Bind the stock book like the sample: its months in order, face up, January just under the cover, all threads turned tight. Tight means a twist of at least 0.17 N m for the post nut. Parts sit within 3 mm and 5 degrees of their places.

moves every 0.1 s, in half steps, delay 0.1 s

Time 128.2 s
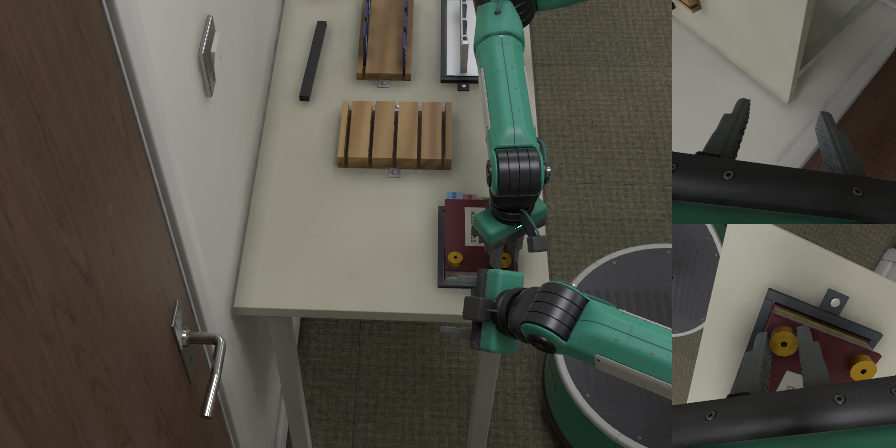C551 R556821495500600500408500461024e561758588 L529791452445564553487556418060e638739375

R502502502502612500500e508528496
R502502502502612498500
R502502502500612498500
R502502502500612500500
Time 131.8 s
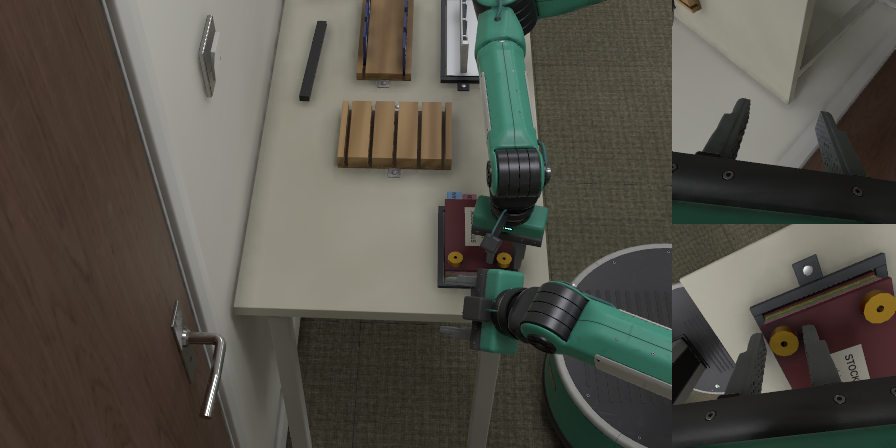C551 R556821495500600500400500508033e561760587 L529791452445564553487556418060e638739375

R502498502498388500500
R502498502500388500500
R502498500500388500500
R502498502500390500500
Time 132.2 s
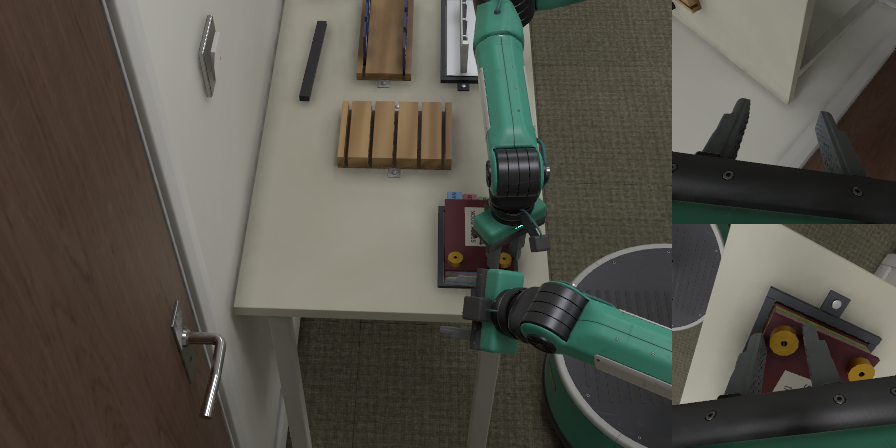C551 R556821495500600500421500439033e560757587 L529791452445564553487556418060e638739375

R502496502498390500500
R502498502498388500500
R502498502500388502500e500494496
R502498502500390502500
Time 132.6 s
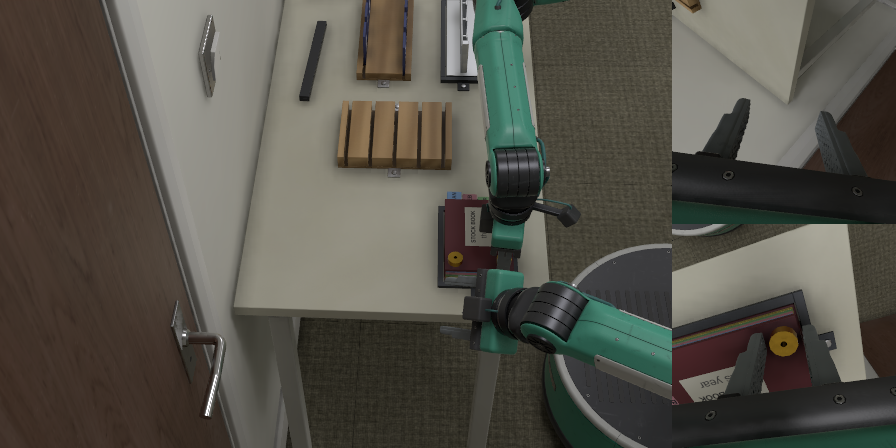C551 R556821495501600500492500400033e560753587 L529791452445564553487556418060e638739375

R502498502500390500500
R502498502500388500500
R502498500500388500500
R502498502500396500500
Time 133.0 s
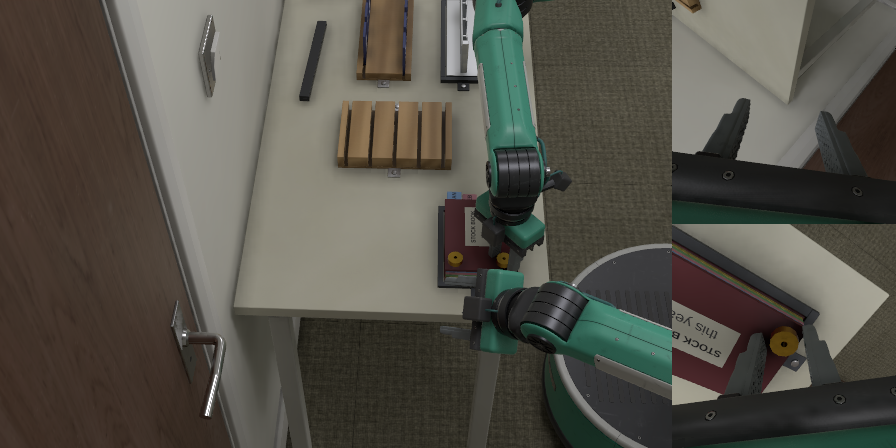C551 R556821495500600500569500427033e559751587 L529791452445564553487556418060e638739375

R500498502500436500500
R500498502498478500500
R502498502
R502498502500500500500
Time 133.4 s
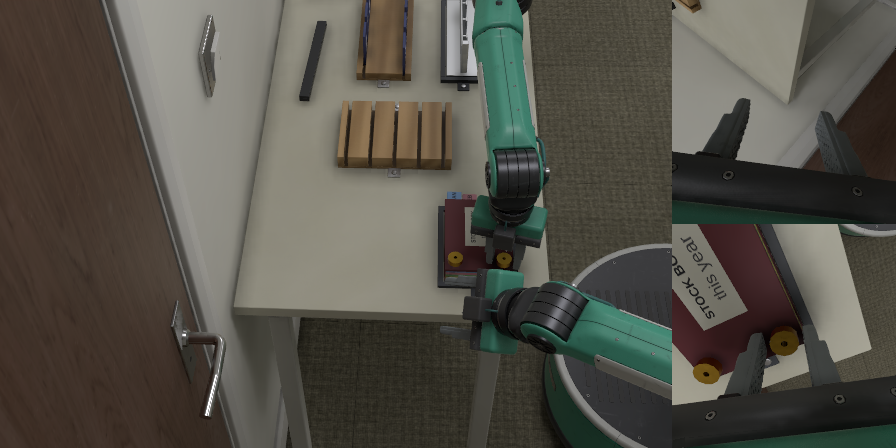C551 R555821495501600500595499469033e559750587 L529791452445564553487556418060e638739375

hold
hold
R502498502500546502484
R502498502500594500500
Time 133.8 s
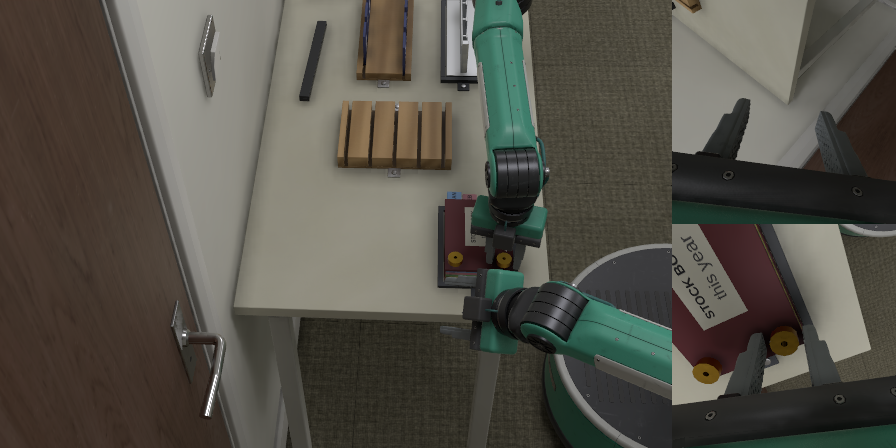C551 R555821495501600500594500465033e559750586 L529791452445564553487556418060e638739375

R502500502500610500500
R502500502500610500500
R502500502500612500500e504522500
R502500502500612500500
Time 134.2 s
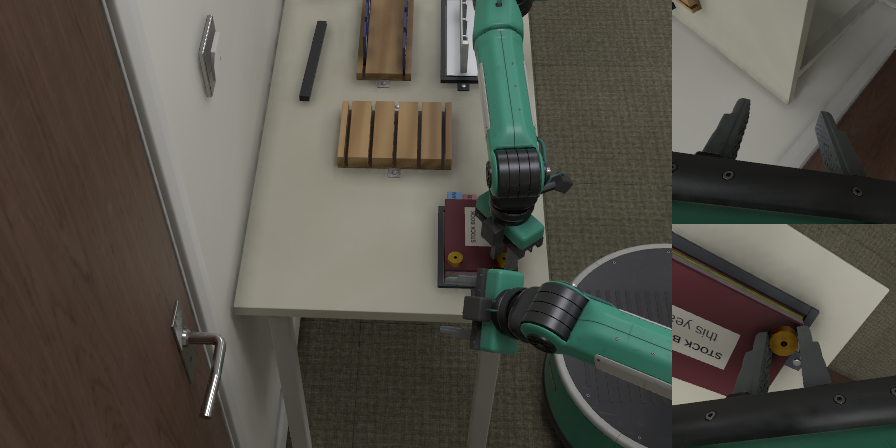C551 R556821495500600500548500412024e559751587 L529791452445564553487556418060e638739375

R502500502500612498490
R502500502500612498500
R502502502500612500500
R502502502500610500500
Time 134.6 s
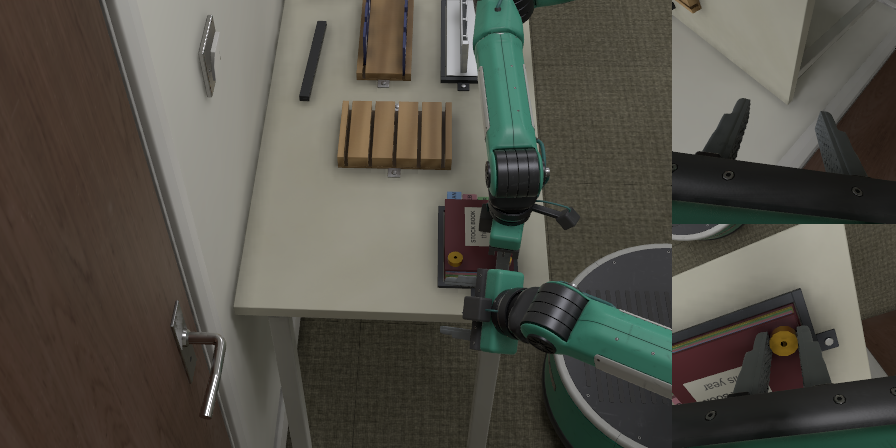C551 R556821495500600500467500406024e560755587 L529791452445564553487556418060e638738375

R502502502500610500500
R502502502500612500500
R502502502500612500500
R502502502500610500500
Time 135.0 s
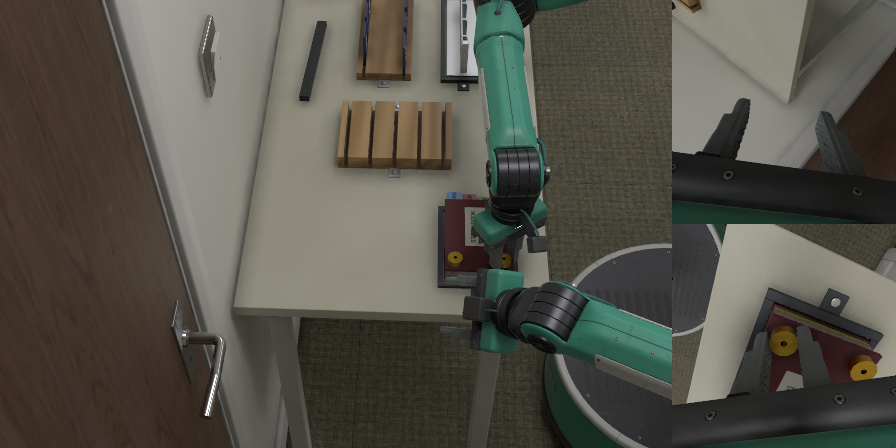C551 R556821495500600500404500471024e561759588 L529791452445564553487556418060e637738375

R502502502500610500500
R502502502500612498500
R502502502500612498500
R502502502500612500500e510534495
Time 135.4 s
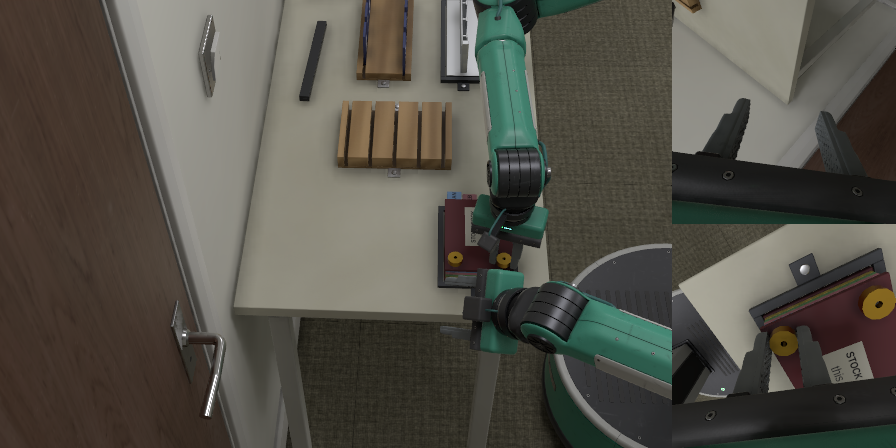C551 R556821495500600500410500543024e562762588 L529791452445564553487556418060e637738375

R502502502500612500500
R502502502500610498500
R502502502500610498500
R502502502500612500500
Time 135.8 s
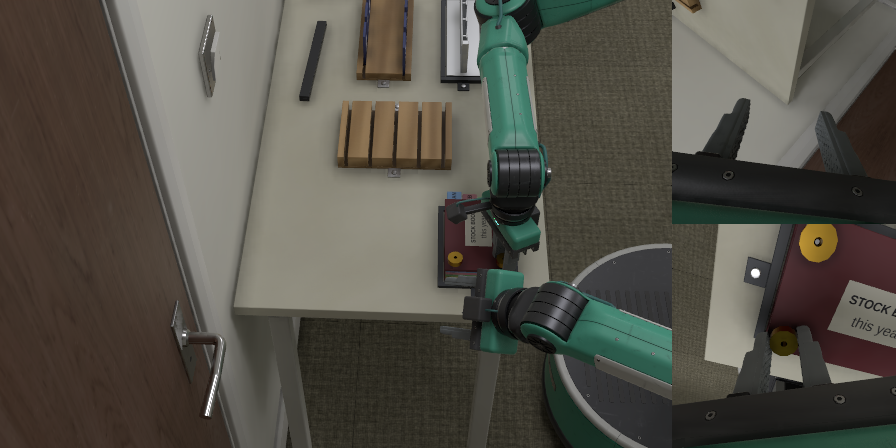C551 R556821495500600500471500596024e564769588 L529791452445564553487556418060e638739375

R502502504502612500500
R502502504500612498500
R502502504500612498500
R502502504502610498500
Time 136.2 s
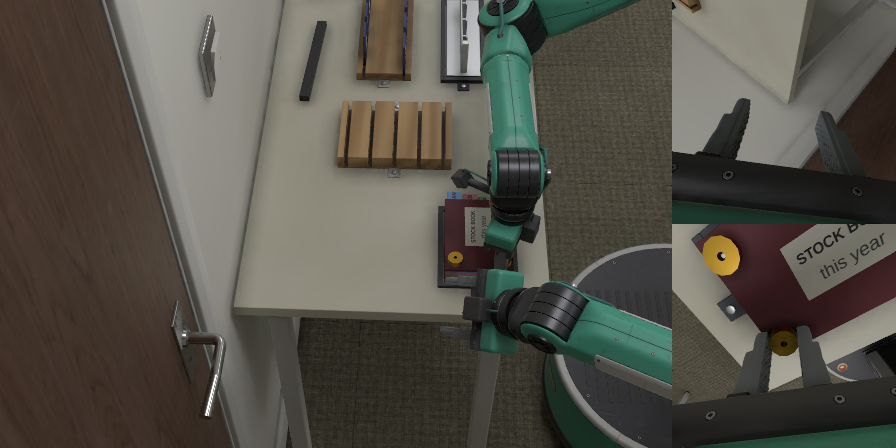C551 R556821495500600500560500580024e567776587 L529791452445564553487556418060e638739375

R502502504502612500500
R502502504502604500500
R502502504502564498500
R502502504500524498500
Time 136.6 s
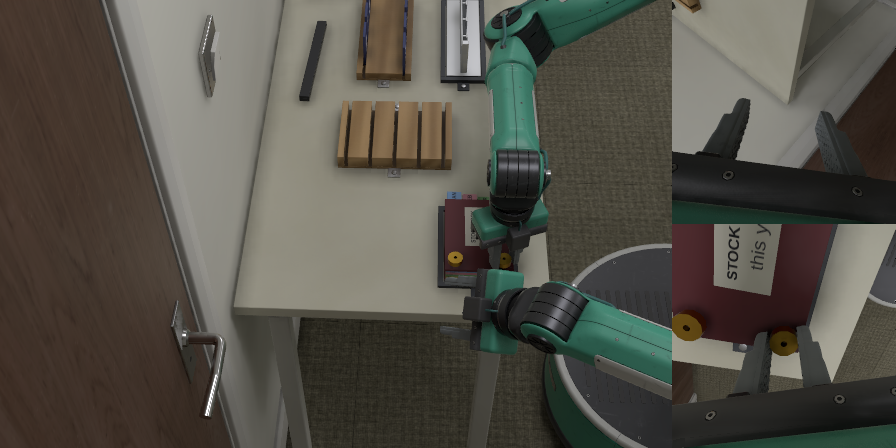C551 R556821495500600500598500521024e569781586 L529791452445564553487556418060e638739375

hold
hold
R502502504500454500510
R502502504500410500500
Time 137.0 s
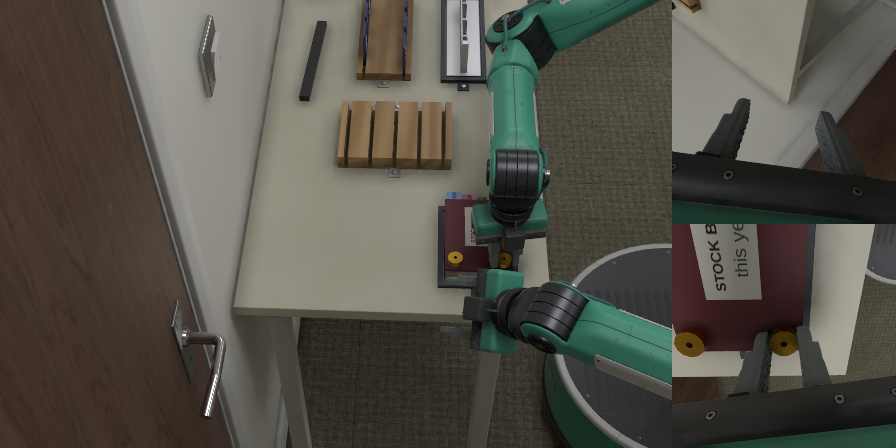C551 R556822495500600500599500514024e569781586 L529791452445564553487556418060e637739375

R502502504500394500500
R502496502500394502500
R502494500500394502500e488474501
R502496500500396500500
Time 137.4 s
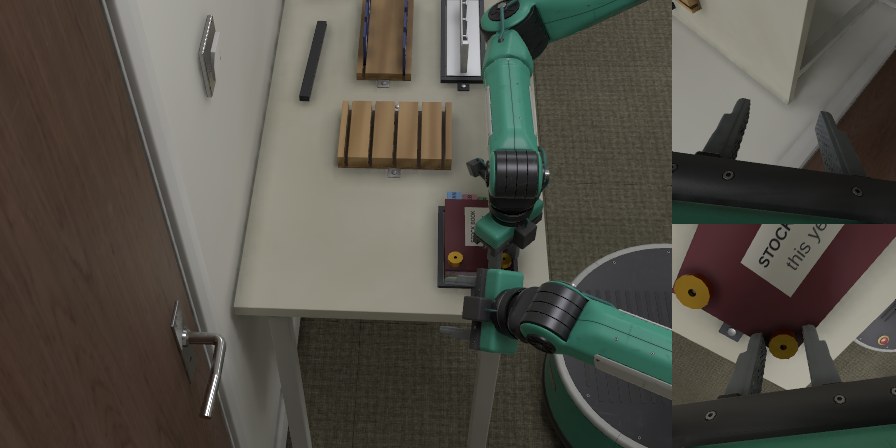C551 R556822496500600501560500580034e566774587 L529791452445564553487556418060e638739375

R502498500498396500500
R500496502498394500500
R502496502500394500500
R502496502500396500500
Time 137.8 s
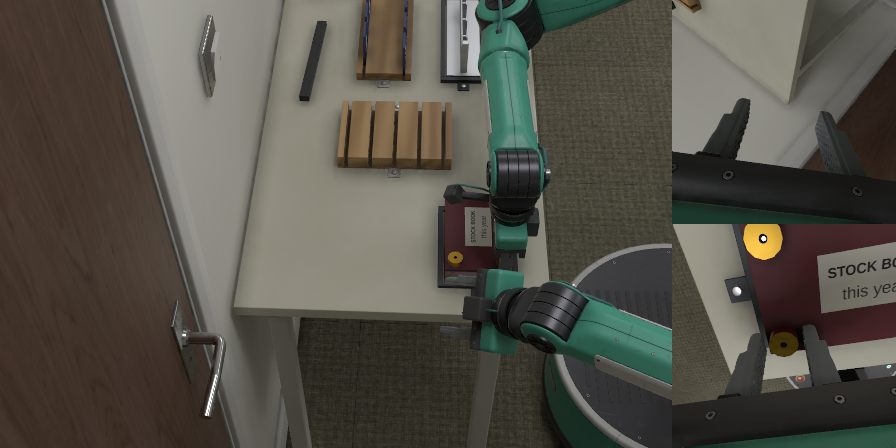C551 R556822495500600500495500600034e564770588 L529791452445564553487556418060e638739375

R502498502498396500500
R502498502498396500500
R502498502498396502500
R502498500500394500500
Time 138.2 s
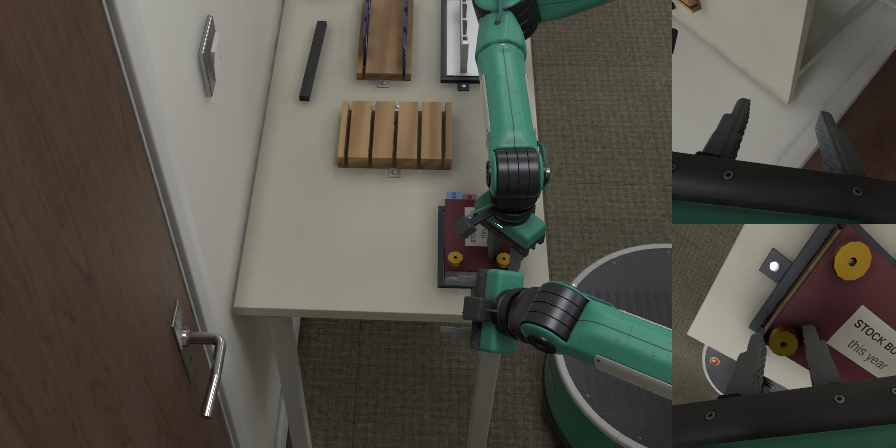C551 R556822495500600500426500567034e562764588 L529791452445564553487556418060e638739375

R500498502500394500500
R502498502500394500500
R502498502498396500500e498490498
R502496502498396500500
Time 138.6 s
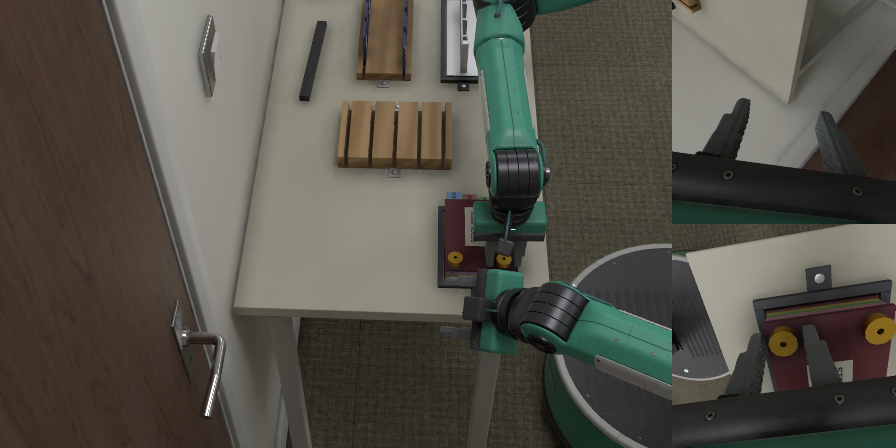C551 R556822495500600500401500484034e561759588 L529791452445564553487556418060e638739375

R502498502498394500500
R502498500500402502500
R502498502500440502500
R502498502500478500500
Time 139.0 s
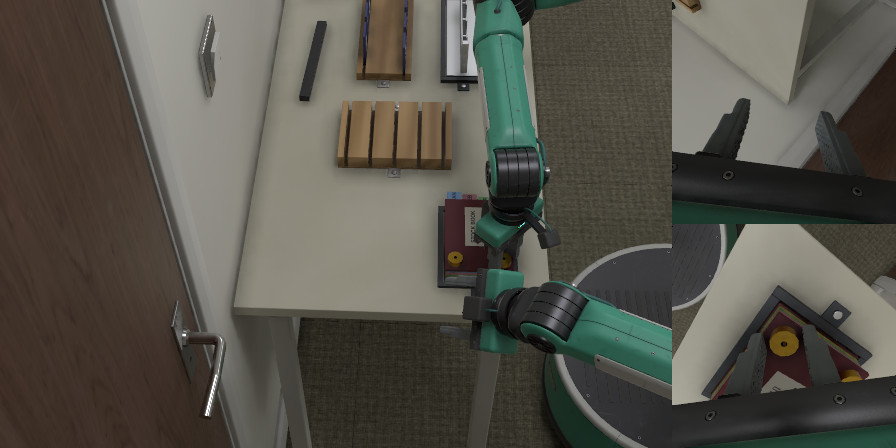C551 R556822495500600500432500426034e560756587 L529791452445564553487556418060e638739375

hold
hold
R502498502500546500484
R502498502500592500500
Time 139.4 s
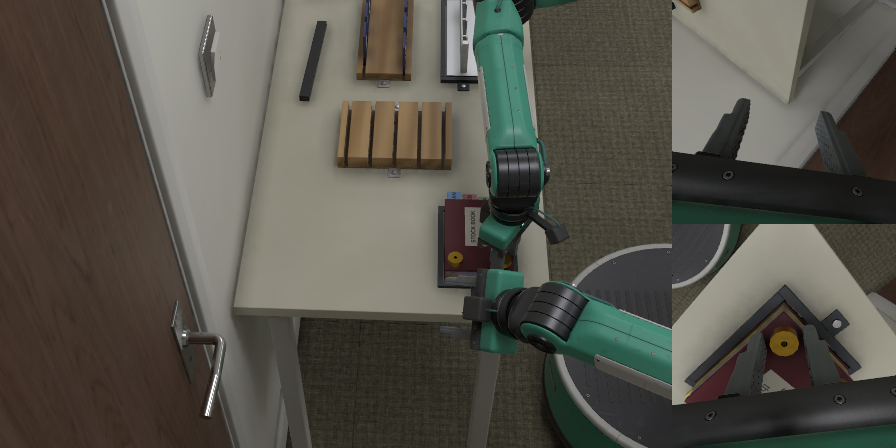C551 R556822495500600500440500420034e560756587 L529791452445564553487556418060e638739375

R502500502500608500500
R502500502500608500500e506524498
R502500502500610500500
R502500502500610500490
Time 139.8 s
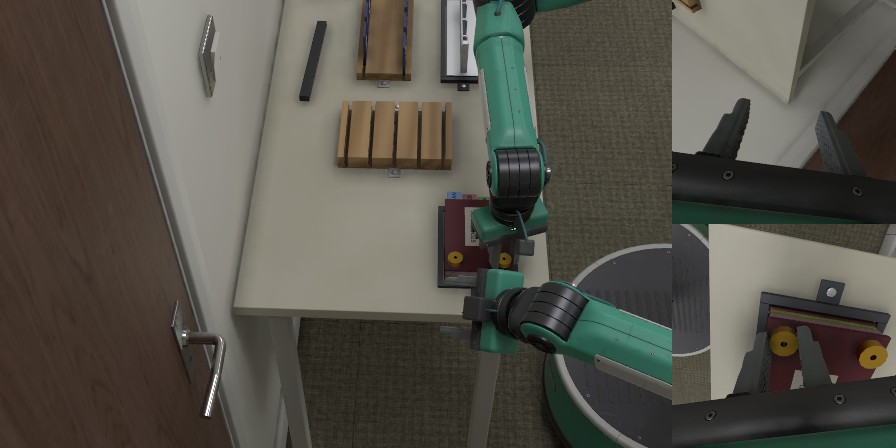C551 R556822495500600500402500482024e561759588 L529791452445564553487556418060e638739375

R502500502500610500500
R502500502500610498500
R502500502500608498500
R502500502500608500500
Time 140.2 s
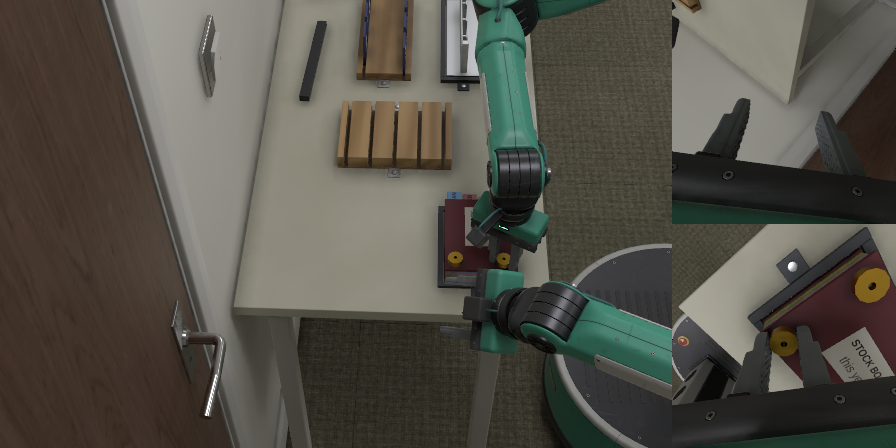C551 R556822495500600500420500560024e562764588 L529791452445564553487556418060e638739375

R502500502500610500500
R502500502500610500500e512534495
R502500502500610500500
R502500504500610498500
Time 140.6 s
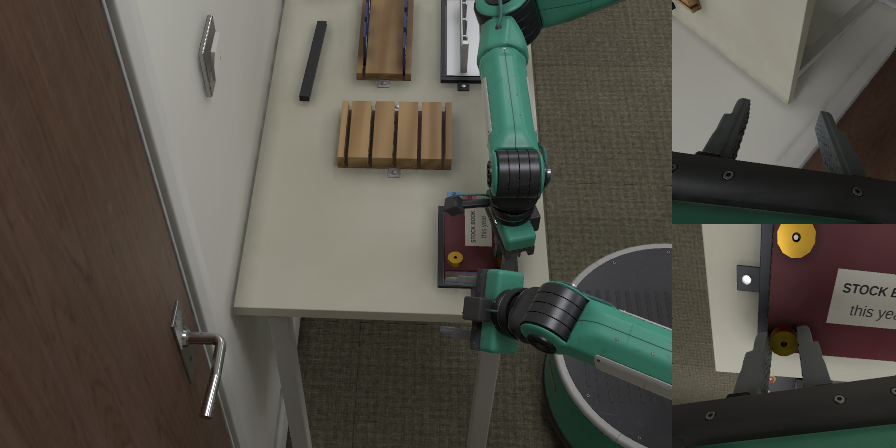C551 R556822495500600500489500599024e564769588 L529791452445564553487556418060e638739375

R502500504500610498500
R500500504502610500500
R502500504502610500500
R502500504500604500500
